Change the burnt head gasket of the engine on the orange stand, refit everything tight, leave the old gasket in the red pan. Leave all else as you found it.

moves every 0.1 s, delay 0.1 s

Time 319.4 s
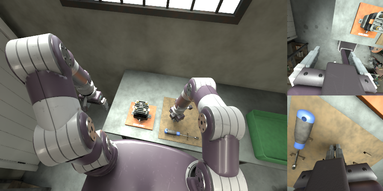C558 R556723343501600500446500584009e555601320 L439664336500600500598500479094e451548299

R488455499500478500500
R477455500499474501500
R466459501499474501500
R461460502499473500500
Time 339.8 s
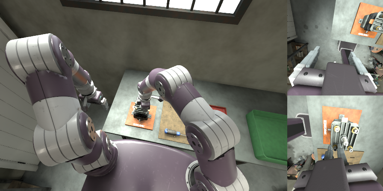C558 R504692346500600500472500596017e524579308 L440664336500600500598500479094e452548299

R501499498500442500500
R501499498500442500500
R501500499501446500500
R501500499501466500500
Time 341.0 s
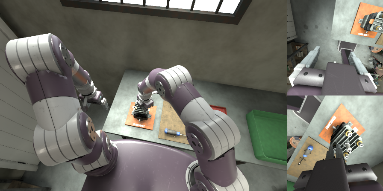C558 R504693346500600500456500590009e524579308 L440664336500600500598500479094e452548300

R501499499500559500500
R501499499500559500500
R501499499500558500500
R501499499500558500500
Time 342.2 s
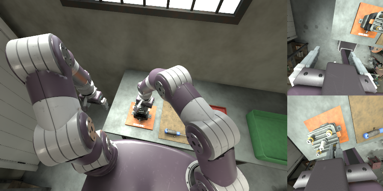C558 R504693346500600499583499444009e524579309 L440664336500600500598500479094e452548299

R501499499500558500500
R501499499500559500500
R501499499500558500500
R501499499501558500500
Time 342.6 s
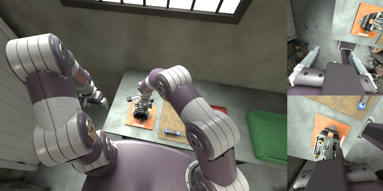C558 R504693346500600499510499401009e524579309 L440664336500600500598500479094e452548299

R501499499501558500500
R501499499500559500500
R501499499500555500500
R501499499500534500500
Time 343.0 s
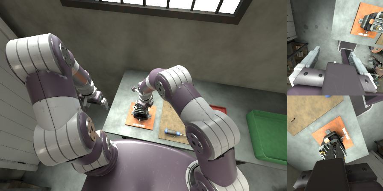C558 R504693346500600500432500427009e524579308 L440664336500600500598500479094e452548299

hold
hold
R501499499500500500500
R501499499500496500510
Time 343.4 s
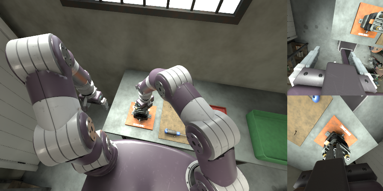C558 R504693346500600500425500434009e524579308 L440664336500600500598500479094e452548299

R501499499500476500508
R501499499500454500500
R501499499500444500500
R501499498500442500500
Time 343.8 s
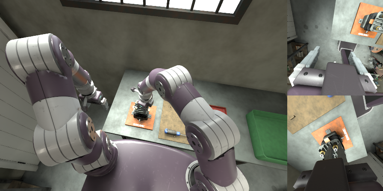C558 R504693346500600500482500402017e524579308 L440664336500600500598500479094e452548299

R501499498500442500500
R500499499500442500500
R500499499500442501500
R501499499500441501500
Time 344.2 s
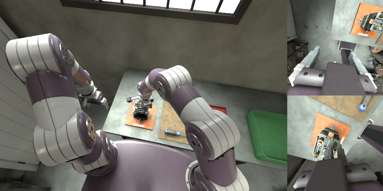C558 R504693346500600500555500417017e524579308 L440664336500600500598500479094e452548299

R501499499500442500500
R501499499500442500500
R501499499500441500500
R501499499500442500500
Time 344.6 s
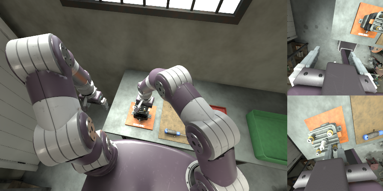C558 R504693346500600499599500489017e524579308 L440664336500600500598500479094e452548299

R501499499500442500500
R501499499500442500500
R501499499501442500500
R500499499501442500500
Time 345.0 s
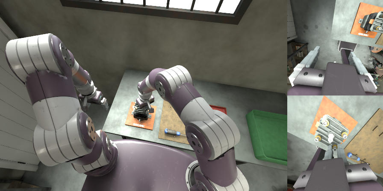C558 R504692346500600500572500569017e524579308 L440664336500600500598500479094e452548299

R500499498500442500500
R501499499500442500500
R501499499500442500500
R501499499500442500500
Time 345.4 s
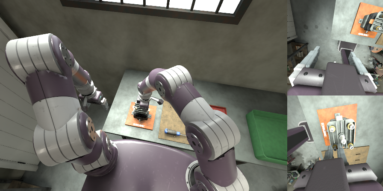C558 R504692346500600500493500600017e524579308 L440664336500600500598500479094e452548299

R501499499501442500500
R501500499501442500500
R501499498500442500500
R501499499500446500500
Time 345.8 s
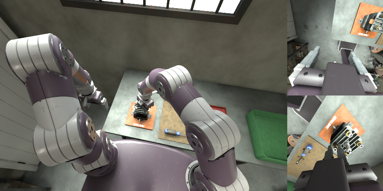C558 R504693346500600500419500559017e524579308 L440664336500600500598500479094e452548299

R501499499500466500500
R500499499501487500500
R500499499
hold
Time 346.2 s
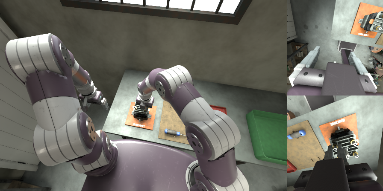C558 R504692346500600501405500532017e524579308 L440664336500600500598500479094e452548299

R501499499500505500483
R501499499500525500500
R501499499500546500500
R501499499500556500500
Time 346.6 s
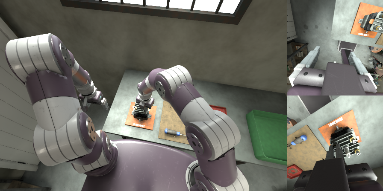C558 R504693346500600500422500563009e524579308 L440664336500600500598500479094e452548299

R501499499500558500500
R501499499500558501500
R501499499500558501500
R501499499500558500500
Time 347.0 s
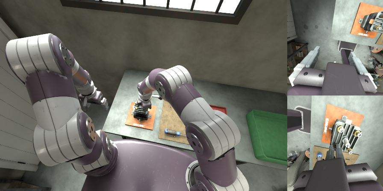C558 R504693346500600500498500600009e524579308 L440664336500600500598500479094e452548299

R501499499500558500500
R501499499500558500500
R501499499500558500500
R501499499500558500500
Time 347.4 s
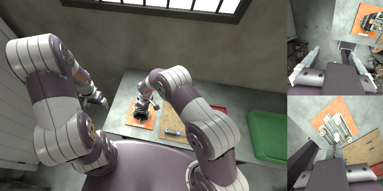C558 R504693346501600500575500566009e524579308 L440664336500600500598500479094e452548299

R501499499500558500500
R501499499500558500500
R501499499500558500500
R501499499500559500500
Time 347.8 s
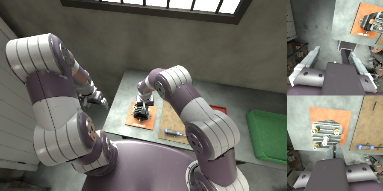C558 R504693346500600499599500485009e524579308 L440664336500600500598500479094e452548299

R501499499500559500500
R501499499500558500500
R501499499500557500500
R501499499501559500500
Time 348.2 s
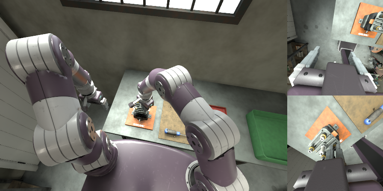C558 R504693346500600499553499415009e524579309 L440664336500600500598500479094e452548299

R501499499500490500500
hold
hold
hold
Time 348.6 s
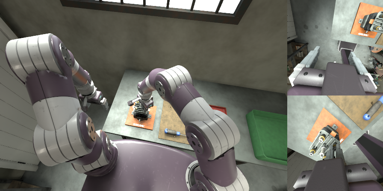C558 R504693346500600499560499420009e524579309 L440664336500600500598500479094e452548299

hold
R501499499500500500511
hold
hold
hold
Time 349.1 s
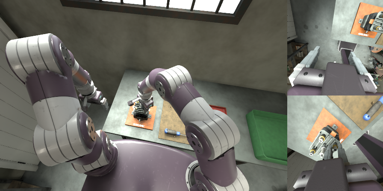C558 R504693346500600499560499420020e524579309 L440664336500600500598500479094e452548299

R500498498
R501490498501499500500
R504482498501496500500
R518484491501483500500
R534491483500469500500
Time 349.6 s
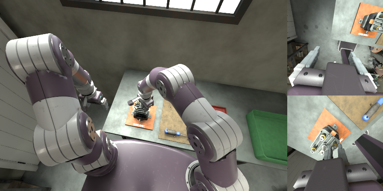C558 R505688345500600500564500424020e527574306 L440664336500600500598500479094e452548299

R544498478500463500500
R548503476500460500500
R548508476500459499500
R547512477499460499500
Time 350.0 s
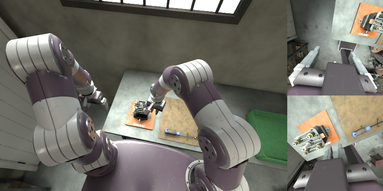C558 R524688337499600501595501469020e537568304 L440664336500600500598500479094e452548300

R546516477499460499500
R546518477500460499500
R546519477500460499500
R546519477500460499500
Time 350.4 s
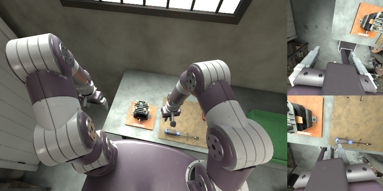C558 R543695327499600500596501528020e549571306 L440664336500600500598500479094e452548300

R546519476500460499500
R545519477500460499500e534516498 Le500500501
R539525480500459499500
R531530484500459500500
